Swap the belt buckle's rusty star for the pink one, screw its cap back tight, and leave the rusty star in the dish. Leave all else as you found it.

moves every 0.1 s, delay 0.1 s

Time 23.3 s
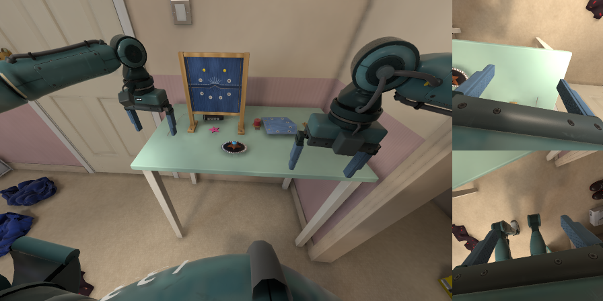C541 R550574312499600501598501481110e614530273 L441578355500600499402500519110e390532302

hold
R498501501500504500500 L503502498500497498500
R495502501500511500492 L507505495500491495500
R491504502500523500500 L513509490500484490500
R486506503500534500493 L519513486499477485500
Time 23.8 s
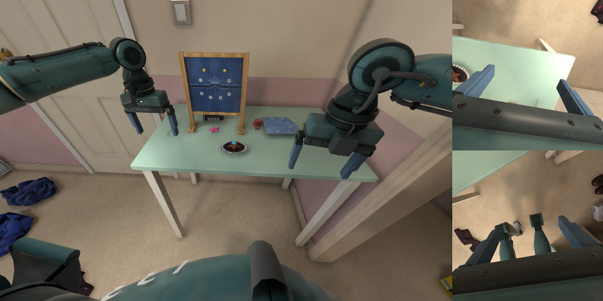C541 R549574312499600501597501474102e613530273 L442579354503600500401503514110e389533302

R483508505500542500500 L522515483497473482500
R481508505500546500494e487494512 L523516482495472481492
R481508505500547500500e487492511 L524515482493472481500
R480508505500547500493 L524515482491473481500
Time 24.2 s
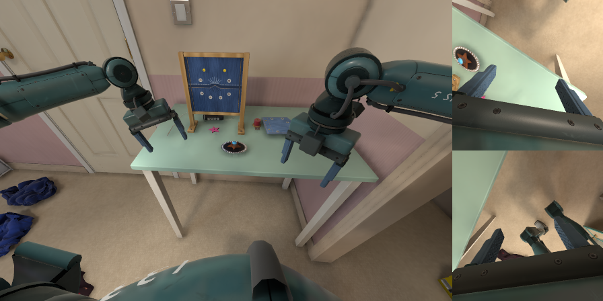C541 R541577314500600501562501421089e609529278 L452585347529596502408529472102e383538296

R480509505500548500500 L523515482489473481500
R481508505500548500494 L523515482487474480500
R481508505500548500500 L523514482486475480500
R481508505500547500493 L523514482484476480496
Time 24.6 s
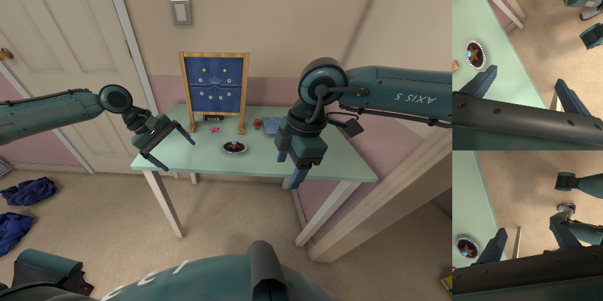C541 R533581316500600500498500400076e602527283 L462592339554584503437543435102e377543289

R481509505501548500500e483493510 L523513482483478480500
R481508505501548500494e483492509 L523513482481479480500
R481508505500548500500e483494509 L522513482480480481500
R480509505500547500493 L522513482479482481500
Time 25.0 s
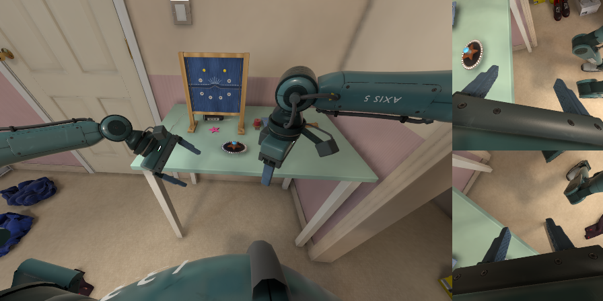C541 R525584318500600500435500424063e595525287 L472597332574567505474535410098e374547284

R480508505501547500500 L521512483479484481500
R481508505501547500494 L520512484479486481500
R481508506500548500500 L516509487482489485500
R481509505500548500493 L511506491488493490500
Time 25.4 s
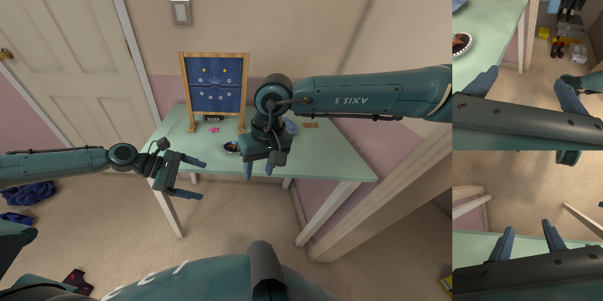C541 R517588320500600500402500482049e587523291 L481602325588547506502509400098e373552282

R481508505500548500500 L506502495494497494500
R481508505501548500494e478494506 L502501498497499497500
R481508505501548500500e477493505 Le501497502
R481508505501547500494 L500500500
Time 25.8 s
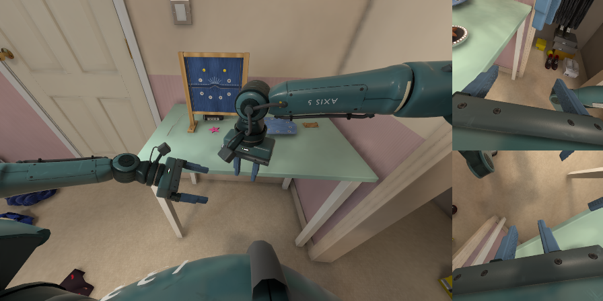C541 R509592322500600500413500549036e578522294 L483603323591540506507499400098e374555282

R482508505500544500500
R484507504500538500500
R488505503500529500500
R492503502500520500500
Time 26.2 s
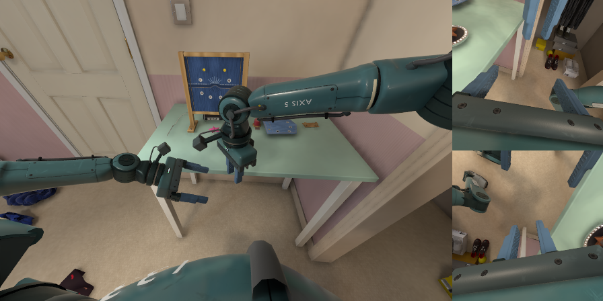C541 R502594324500600500450500586030e570520296 L483603323591540506507500400098e374553282

R496502501500511500500
hold
hold
hold
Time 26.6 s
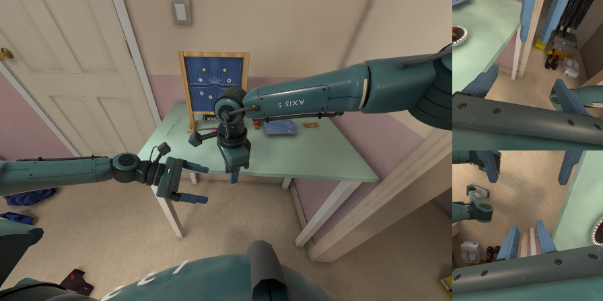C541 R500595324500600500467500595030e567520297 L483603323591540506507500400098e374553282

B504502499
B513506495
B527511489
B540515484
B550519481
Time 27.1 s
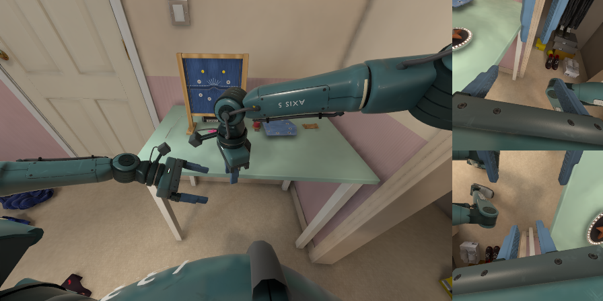C541 R501591325500600500469500595030e568516297 L484599325591540505505500400098e374549286

B556522479
B559523478
B557523478
B552521480
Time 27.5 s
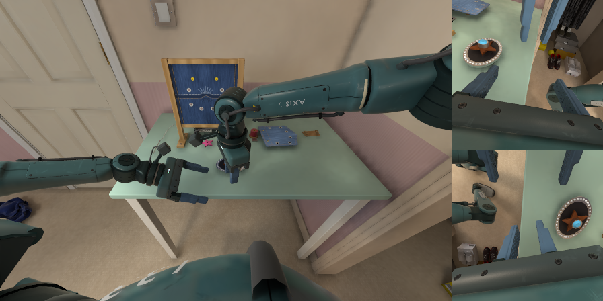C541 R502590326500600500469500595030e569515297 L485598325591540504505500400098e375548287

B543517483
B532512488
B519507493
hold
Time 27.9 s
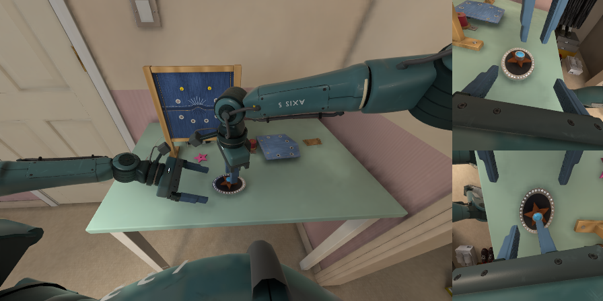C541 R503591324500600499467501594030e570516296 L486599323591540506507499400098e377549282

hold
hold
hold
hold
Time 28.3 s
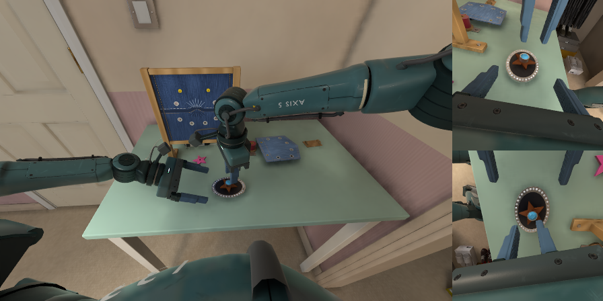C541 R502588323500600500468500595030e569513296 L485596322591540505506500400098e376546283

hold
R498509503 L507508503
R495517506500501500500 L514515507500501500500
R495522506 L519518508
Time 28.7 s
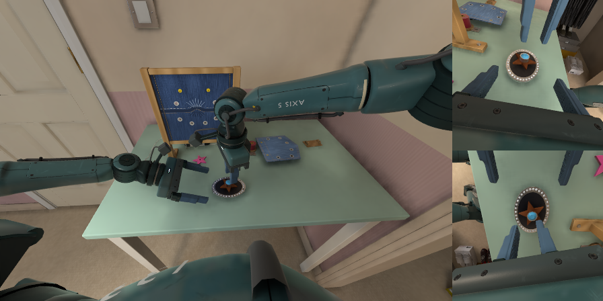C541 R502588324500600500468500595030e569514296 L485596323591540506506500400098e377547284

R496520504 L520515507500501500494e514514518
R499518502 L521510504e514513516
R499514501 L521505503
R500508500 L519502502
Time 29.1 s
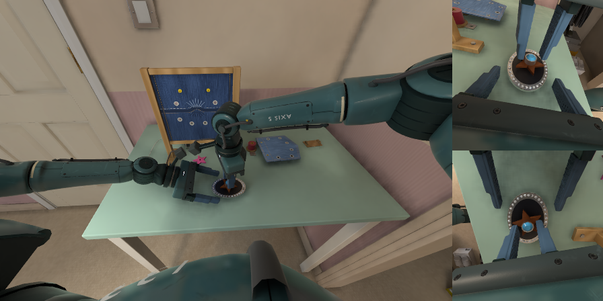C541 R501597326500600500469501595030e566519298 L493603325591540504505500400092e383553292

R500503500 L517500501
L510500501
L504500500
hold
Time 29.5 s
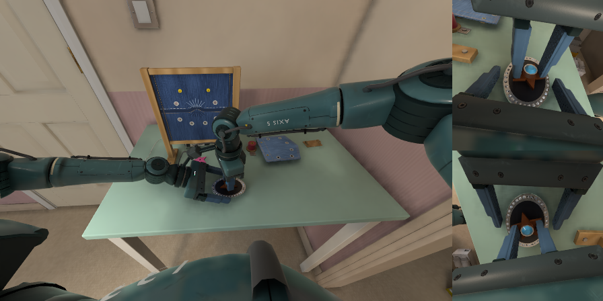C541 R500600326500600500469500595030e566520298 L501604326591540504505500400092e387554297

hold
R500500500500500500470 L500500500500500500460
L500500500500500500460
L500500500500500500460
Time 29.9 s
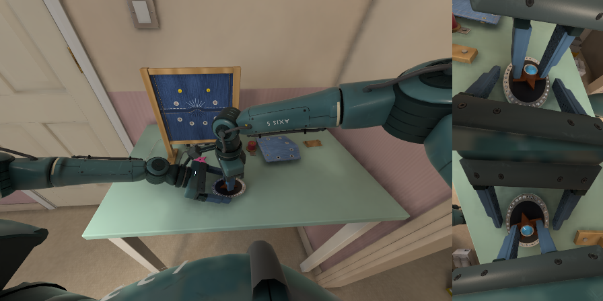C541 R500600326500600500469500595029e566520298 L501604326591540504505500400090e387554297

L500500500500500500460
L500500500500500500490
L500500500500500500490
L500500500500500500490
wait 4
R500500500500492500500
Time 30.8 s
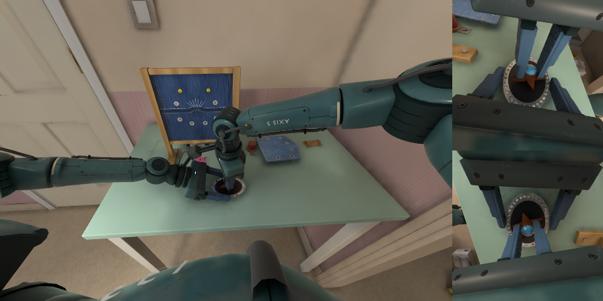C541 R500600326500600500469500595021e566520298 L501604326591540504505500400079e387554297

R500500500500482500500
R500500500500468500500
R500500500500457500500
R500500500500452500500
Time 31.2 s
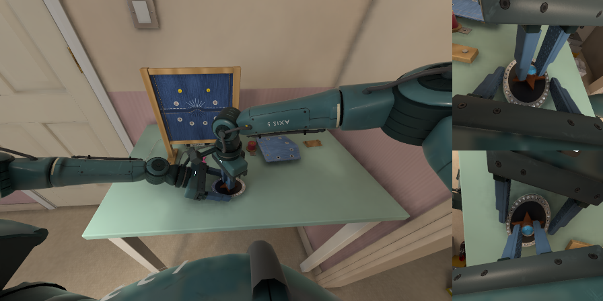C541 R500600326500600500440500580021e566521298 L501604326591540505505500400079e387554297

R500500500499451500500
R500500500499451500500
R500500500499451500500
R500500500499452500500
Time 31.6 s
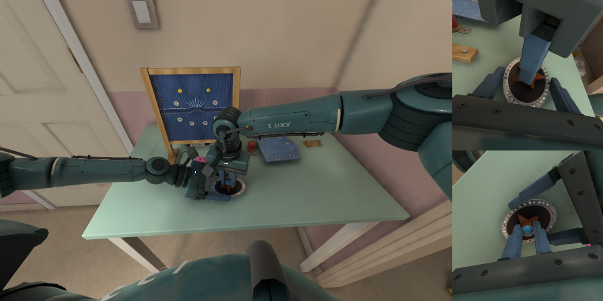C541 R500600326500600500403500522021e568524299 L501604326591540504505500400079e387554297

R500500500499452500500
R500500500500451500500
R500500500500451500500
R500500500499451500500
